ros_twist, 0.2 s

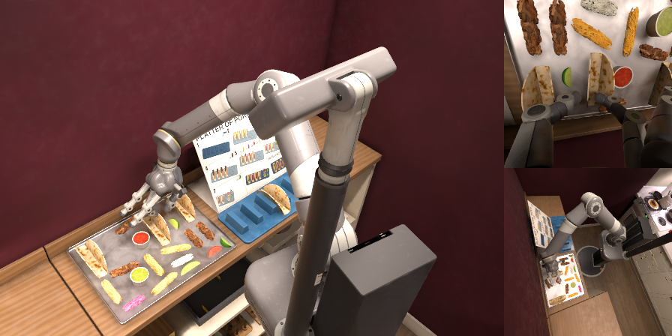R 588 240 970, -4 20 -98, -20 96 20, 24, tips 0 -24 176, 30 125 157, 0 23 178, -30 125 157. Base. Camera -422 524 2083, 63 -39 -67, -48 -87 5

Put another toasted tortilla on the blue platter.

twist: {linear: {x: -0.010, y: 0.015, z: -0.069}, angular: {x: 0.03, y: 0.02, z: -0.04}}
gripper: {position: 0.024}
thumb: {thumb_x: 0.000, thumb_y: 0.000, thumb_z: 0.000}
index: {index_x: 0.000, index_y: 0.000, index_z: 0.000}
middle: {middle_x: 0.000, middle_y: 0.000, middle_z: 0.000}
ring: {ring_x: 0.000, ring_y: 0.000, ring_z: 0.000}
cmd_vel: {linear: {x: 0.000, y: 0.000}, angular: {z: 0.00}}
